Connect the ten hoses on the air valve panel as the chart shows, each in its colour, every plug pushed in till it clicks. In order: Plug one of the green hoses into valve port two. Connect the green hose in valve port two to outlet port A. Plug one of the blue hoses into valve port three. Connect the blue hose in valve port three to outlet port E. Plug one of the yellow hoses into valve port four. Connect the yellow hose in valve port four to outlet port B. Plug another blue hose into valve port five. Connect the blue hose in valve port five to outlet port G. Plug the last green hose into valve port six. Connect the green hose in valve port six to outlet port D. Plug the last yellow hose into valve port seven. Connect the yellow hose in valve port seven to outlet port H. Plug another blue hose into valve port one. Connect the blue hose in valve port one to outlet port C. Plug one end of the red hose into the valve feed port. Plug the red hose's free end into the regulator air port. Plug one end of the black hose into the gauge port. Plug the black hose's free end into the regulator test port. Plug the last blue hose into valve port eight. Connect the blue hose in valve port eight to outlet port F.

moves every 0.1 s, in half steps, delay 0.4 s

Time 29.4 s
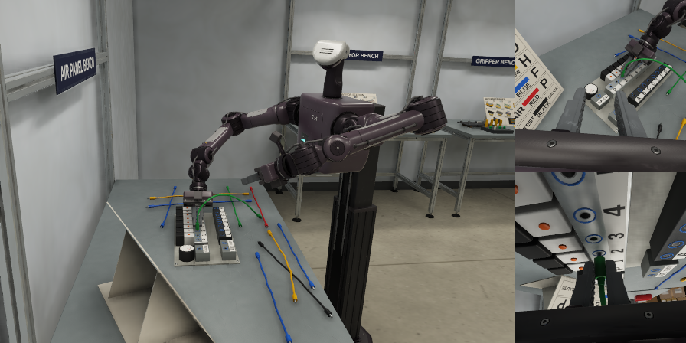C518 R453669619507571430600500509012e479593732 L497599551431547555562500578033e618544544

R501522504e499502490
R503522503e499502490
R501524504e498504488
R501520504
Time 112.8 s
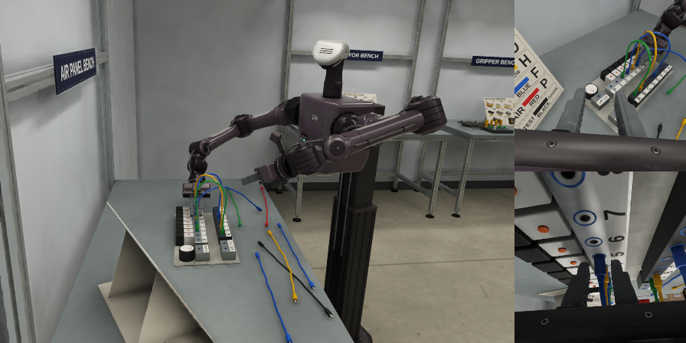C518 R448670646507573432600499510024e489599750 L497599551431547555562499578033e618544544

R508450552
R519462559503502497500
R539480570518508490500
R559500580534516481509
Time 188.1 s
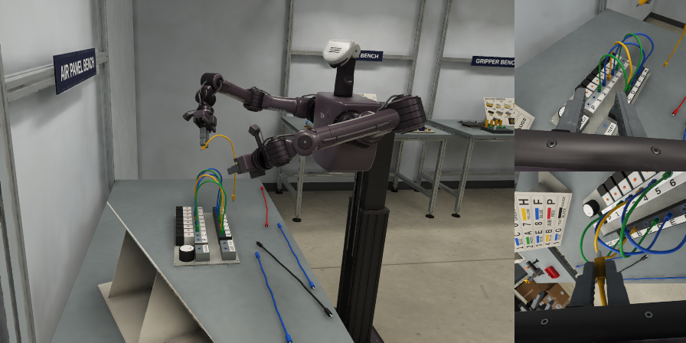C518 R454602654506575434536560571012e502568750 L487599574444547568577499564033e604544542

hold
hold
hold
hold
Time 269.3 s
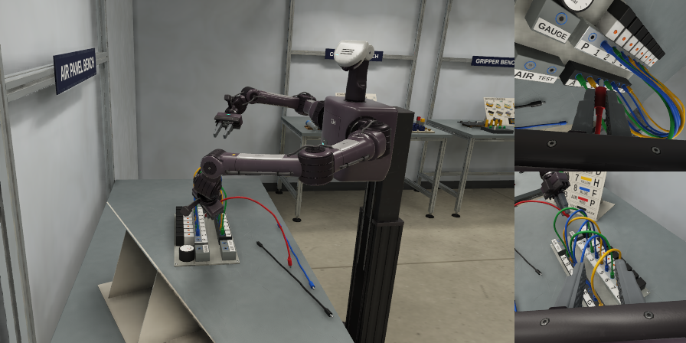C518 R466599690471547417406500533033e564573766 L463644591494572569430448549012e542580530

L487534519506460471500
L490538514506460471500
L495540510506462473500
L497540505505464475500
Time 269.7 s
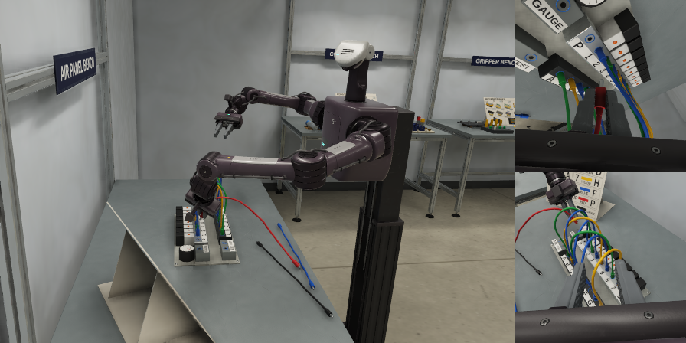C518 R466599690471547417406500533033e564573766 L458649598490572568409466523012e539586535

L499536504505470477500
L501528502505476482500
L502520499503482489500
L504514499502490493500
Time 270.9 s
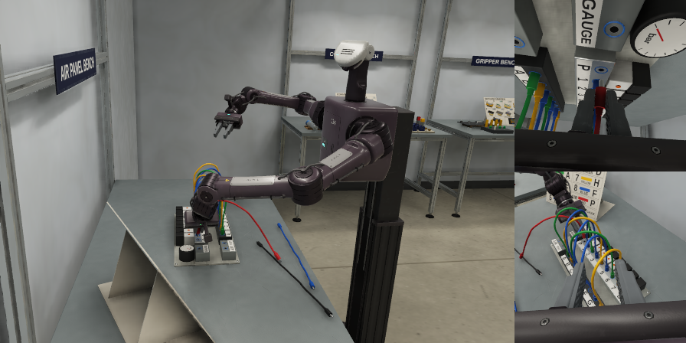C518 R466599690471547417406500533033e564573766 L455665602483572567403500475012e539597540

hold
hold
hold
hold
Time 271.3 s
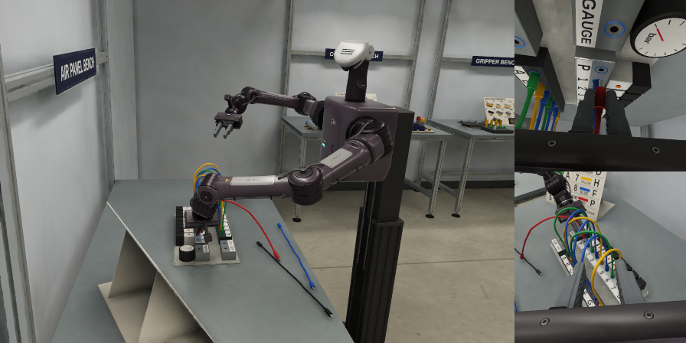C518 R466599690471547417406500533033e564573766 L455665602483572567403500475012e540597539

L503500497
L505504496502500499500
L506508498
L506510498502500499500
L503510497502500499500
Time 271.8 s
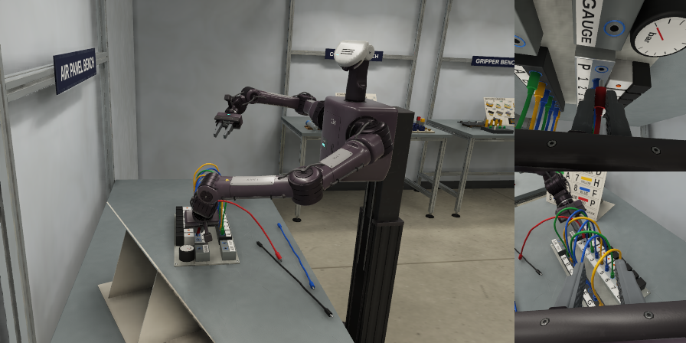C518 R466599690471547417406500533033e564573766 L455665602483572567403500475012e540597539

L503508497
L504508499
L504508499
L502508499
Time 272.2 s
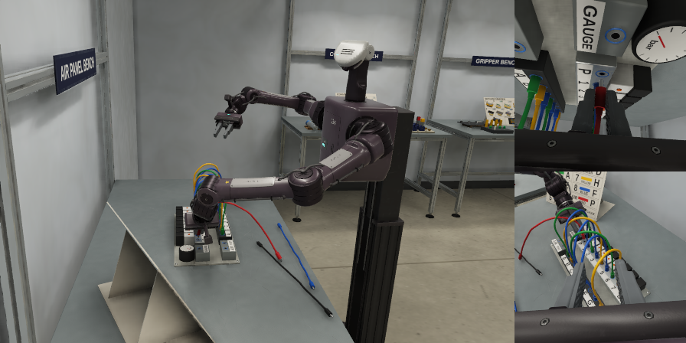C518 R466599690471547417406500533033e564573766 L456667601483571568403501475012e540598540

L504508499
L504510499
L504512499
L504514499
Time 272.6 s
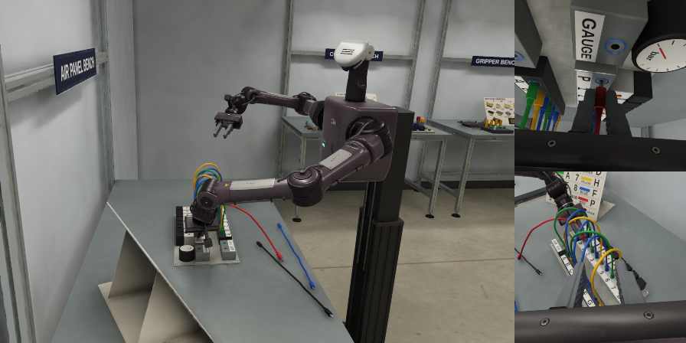C518 R466599690471547417406500533033e564573766 L456669601483571568403501475012e539599541

L504516499
L504518499
L504522499
L504522499
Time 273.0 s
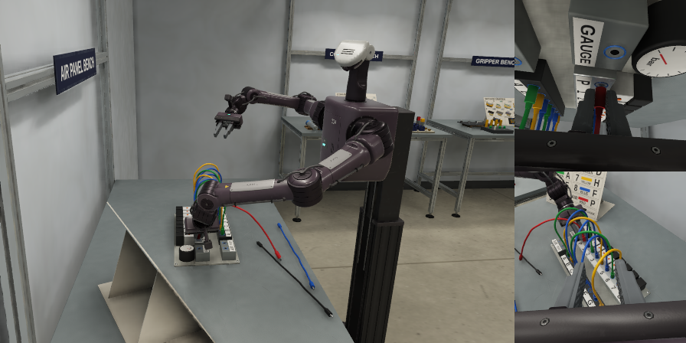C518 R466599690471547417406500533033e563573766 L456670601483571569403501475012e539599541

L503522497
hold
L504518499
L504512499
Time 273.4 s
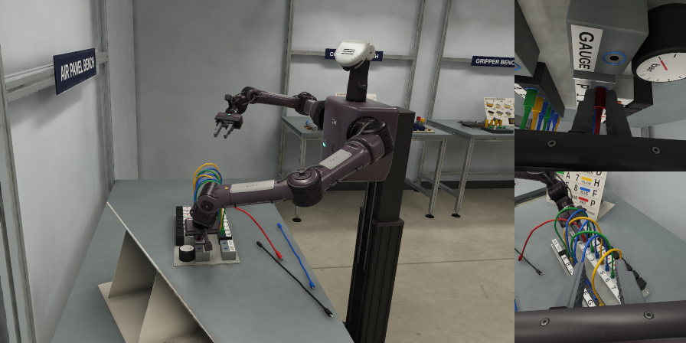C518 R466599690471547417406500533033e563572766 L456671601483570569403501475012e539600542

L504508499
L504506499
hold
hold
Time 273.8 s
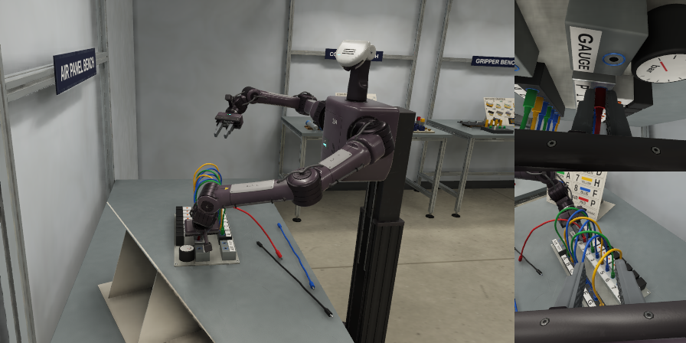C518 R466599690471547417406500533033e563572766 L456671601483570569403501475012e539599542

hold
hold
hold
hold
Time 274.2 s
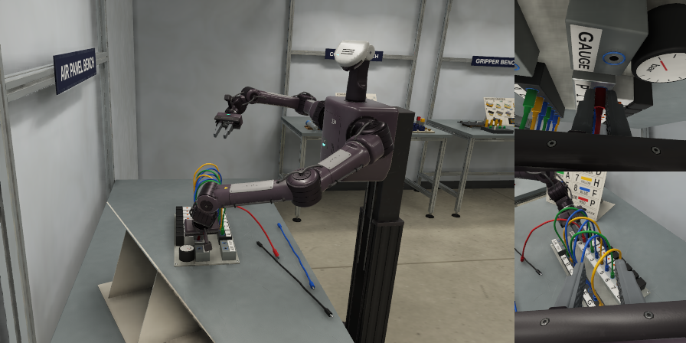C518 R466599690471547417406500533033e563573766 L456671601483571569403501475012e539599542

hold
hold
hold
hold
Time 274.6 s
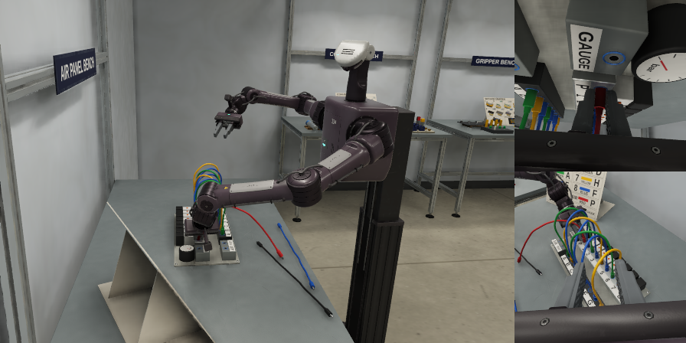C518 R466599690471547417406500533033e563573766 L456671601483571569403501475012e539599542

hold
hold
hold
hold
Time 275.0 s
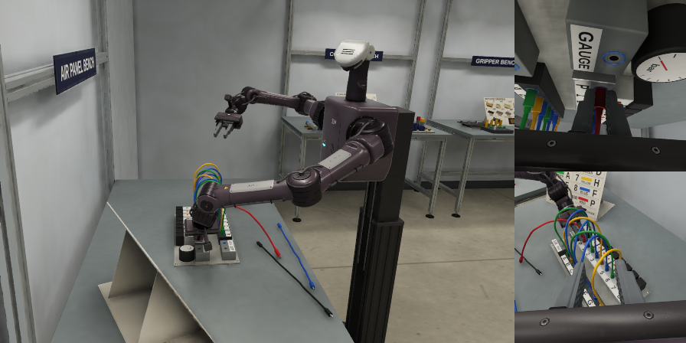C518 R466599690471547417406500533033e563573766 L456671601483571569403501475012e539599542

hold
hold
hold
hold
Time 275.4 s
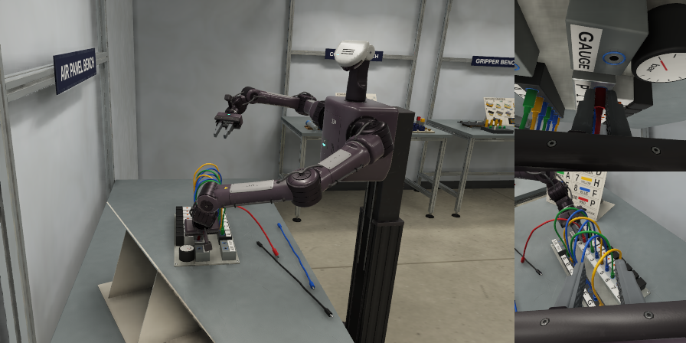C518 R466599690471547417406500533033e563573766 L456671601483571569403501475012e539599542

hold
hold
hold
hold
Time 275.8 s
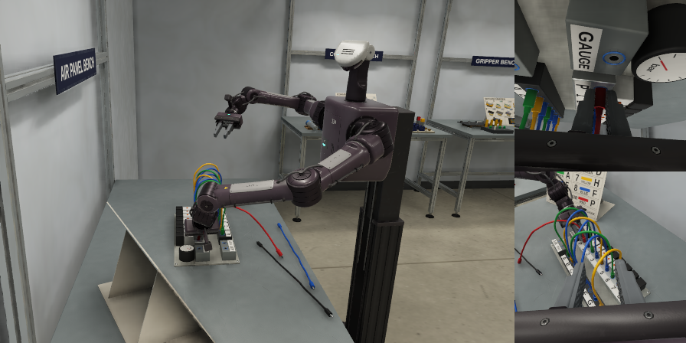C518 R466599690471547417406500533033e563573766 L456671601483571569403501475012e539599542

hold
hold
hold
hold
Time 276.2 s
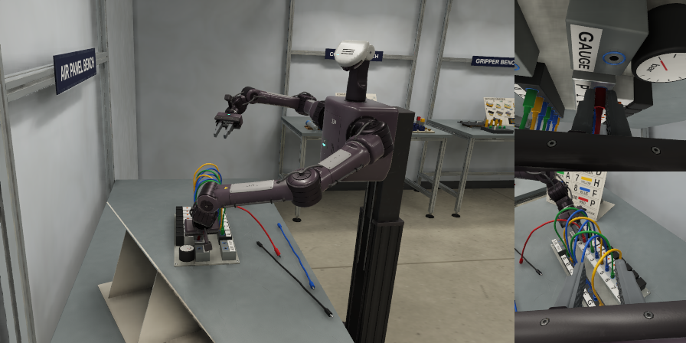C518 R466599690471547417406500533033e563573766 L456671601483571569403501475012e539599542

hold
hold
hold
hold
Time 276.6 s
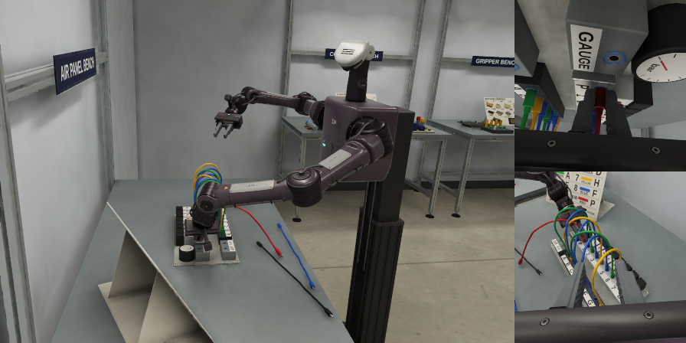C518 R466599690471547417406500533033e563573766 L456671601483571569403501475012e539599542

hold
hold
hold
hold
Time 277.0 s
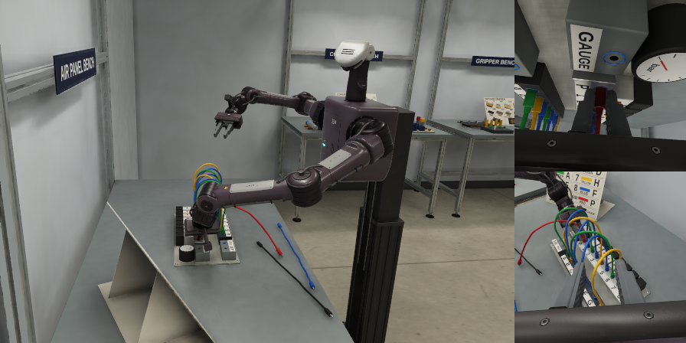C518 R466599690471547417406500533033e563573766 L456671601483571569403501475012e539599542

hold
hold
hold
hold
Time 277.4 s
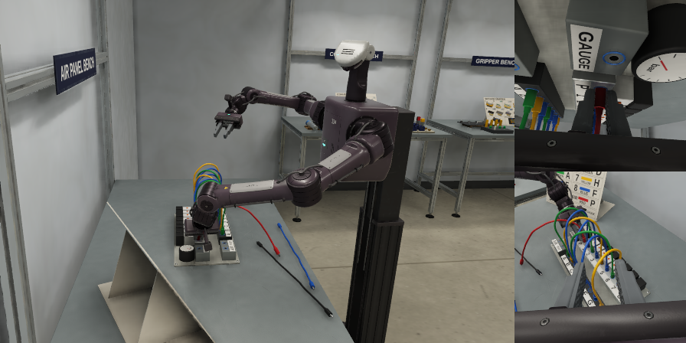C518 R466599690471547417406500533033e563573766 L456671601483571569403501475012e539599542

hold
hold
hold
hold
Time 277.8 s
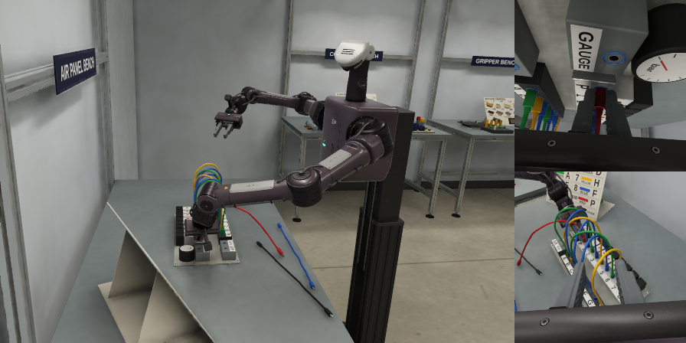C518 R466599690471547417406500533033e563573766 L456671601483571569403501475012e539599542

hold
hold
hold
hold
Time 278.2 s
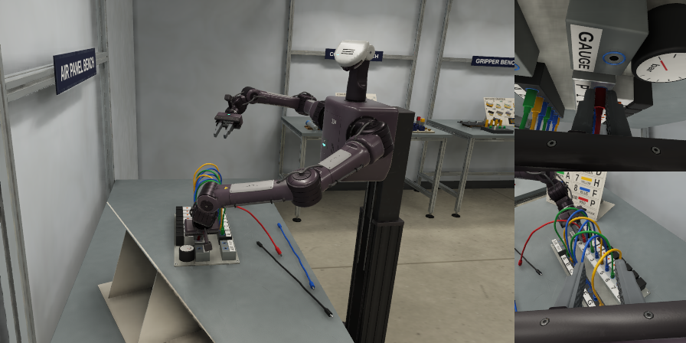C518 R466599690471547417406500533033e563573766 L456671601483571569403501475012e539599542

hold
hold
hold
hold
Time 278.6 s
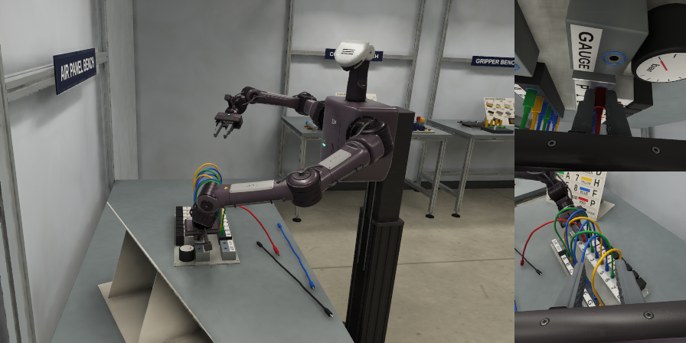C518 R466599690471547417406500533033e563573766 L456671601483571569403501475012e539599542

hold
hold
hold
hold
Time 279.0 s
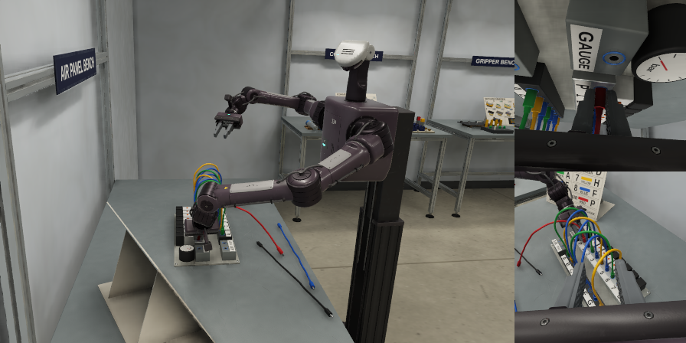C518 R466599690471547417406500533033e563573766 L456671601483571569403501475012e539599542

hold
hold
hold
hold
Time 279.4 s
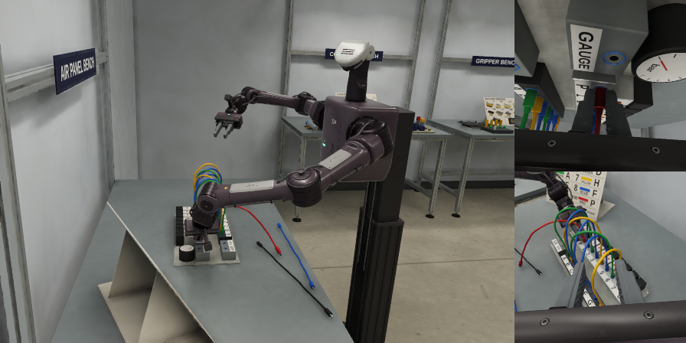C518 R466599690471547417406500533033e563573766 L456671601483571569403501475012e539599542

hold
hold
hold
hold
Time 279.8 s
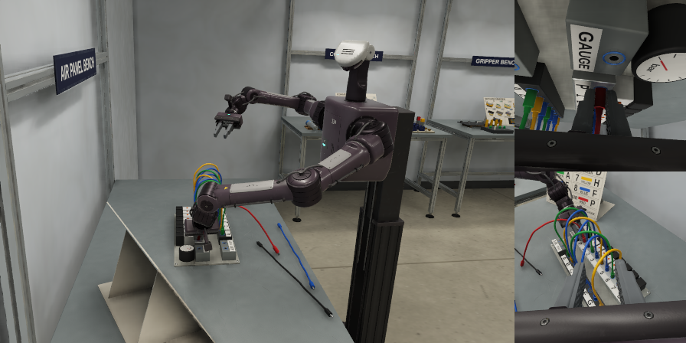C518 R466599690471547417406500533033e563573766 L456671601483571569403501475012e539599542

hold
hold
hold
hold
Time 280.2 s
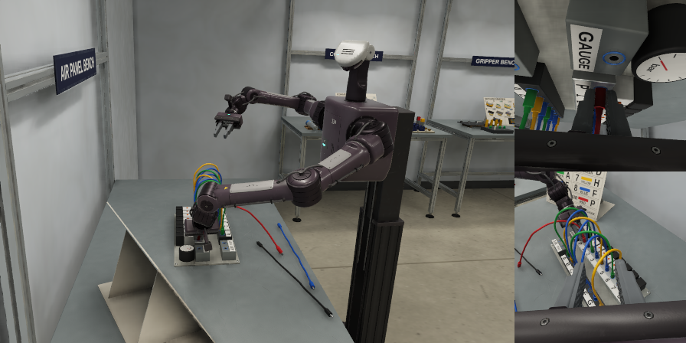C518 R466599690471547417406500533033e563573766 L456671601483571569403501475012e539599542

hold
hold
hold
hold
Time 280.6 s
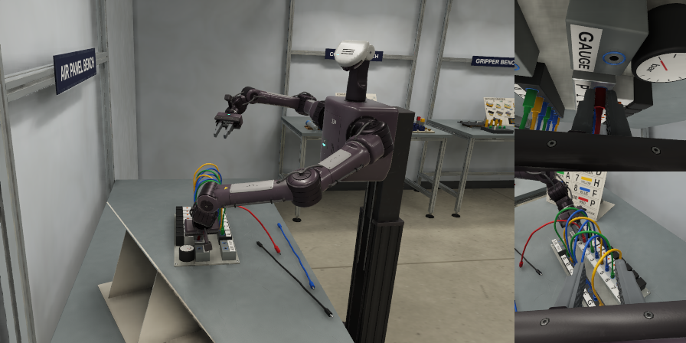C518 R466599690471547417406500533033e563573766 L456671601483571569403501475012e539599542

hold
hold
hold
hold
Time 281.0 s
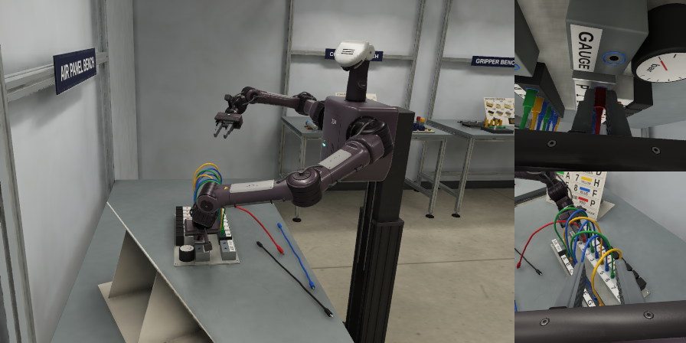C518 R466599690471547417406500533033e563573766 L456671601483571569403501475012e539599542

hold
hold
hold
hold
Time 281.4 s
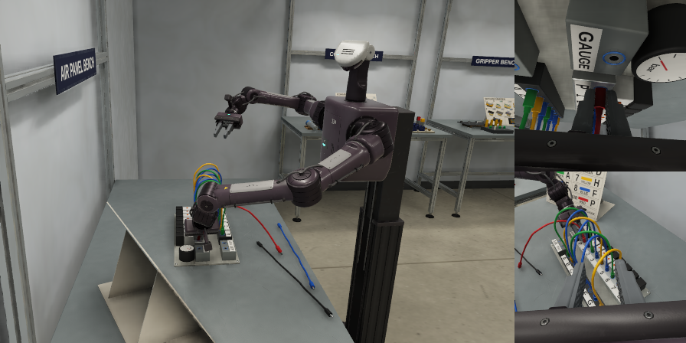C518 R466599690471547417406500533033e563573766 L456671601483571569403501475012e539599542

hold
hold
hold
hold
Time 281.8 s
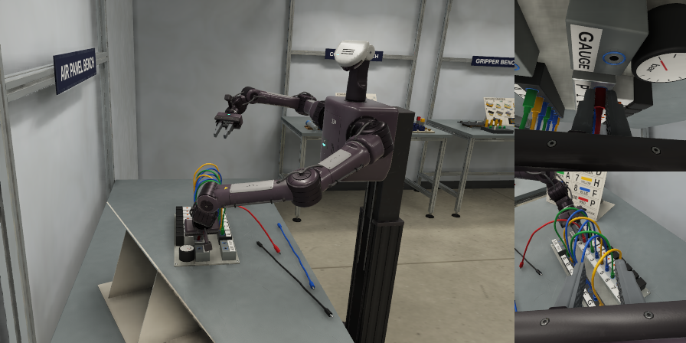C518 R466599690471547417406500533033e563573766 L456671601483571569403501475012e539599542

hold
hold
hold
hold
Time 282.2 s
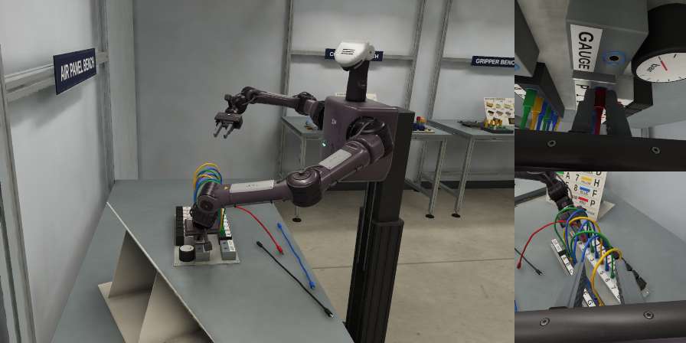C518 R466599690471547417406500533033e563573766 L456671601483571569403501475012e539599542

hold
hold
hold
hold
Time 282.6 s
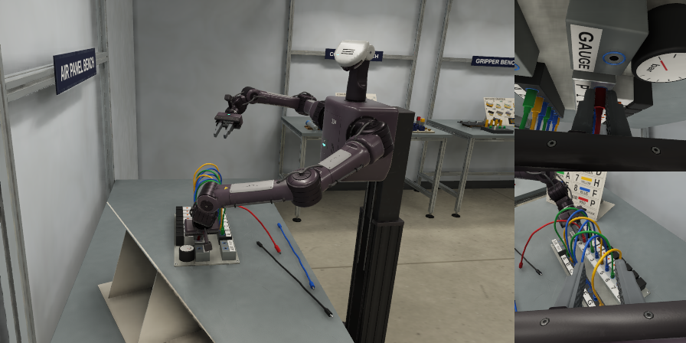C518 R466599690471547417406500533033e563573766 L456671601483571569403501475012e539599542

hold
hold
hold
hold
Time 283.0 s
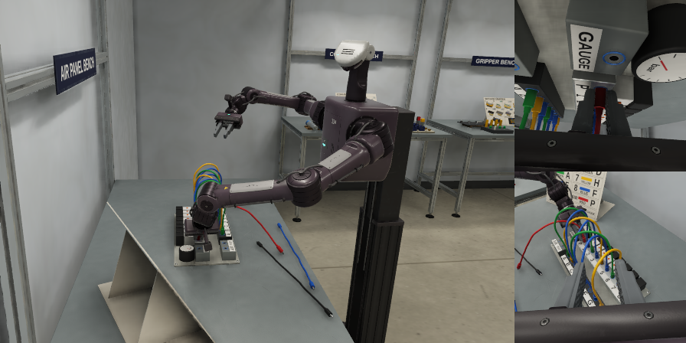C518 R466599690471547417406500533033e563573766 L456671601483571569403501475012e539599542

hold
hold
hold
hold
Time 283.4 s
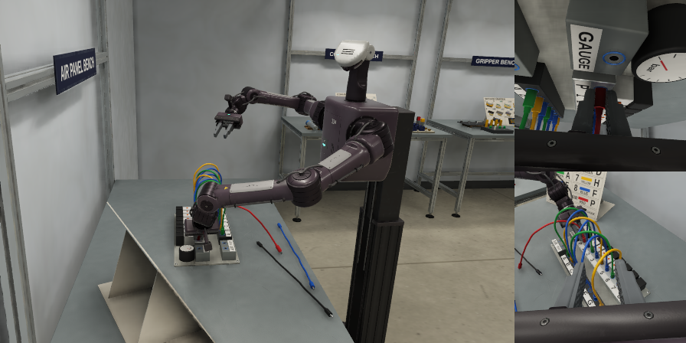C518 R466599690471547417406500533033e563573766 L456671601483571569403501475012e539599542

hold
hold
hold
hold
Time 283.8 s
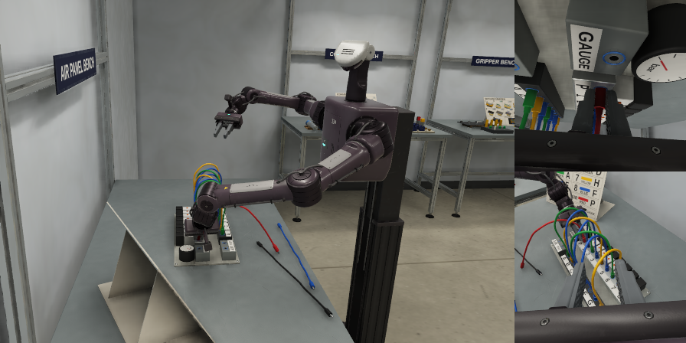C518 R466599690471547417406500533033e563573766 L456671601483571569403501475012e539599542

hold
hold
hold
hold
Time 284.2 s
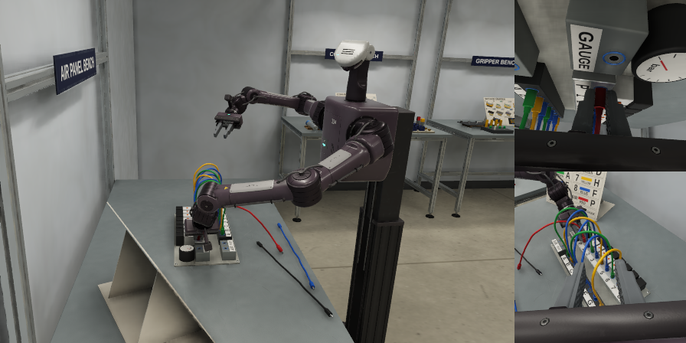C518 R466599690471547417406500533033e563573766 L456671601483571569403501475012e539599542

hold
hold
hold
hold
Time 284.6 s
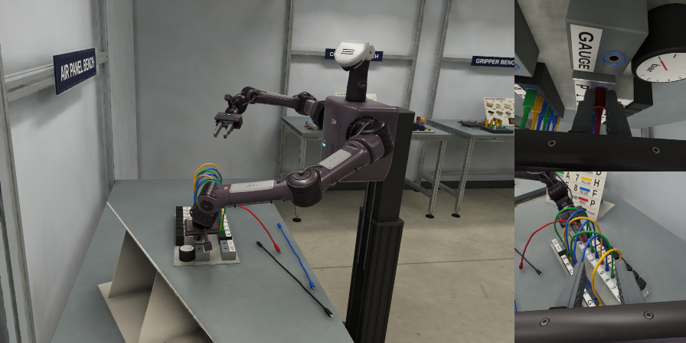C518 R466599690471547417406500533033e563573766 L456671601483571569403501475012e539599542

hold
hold
hold
hold
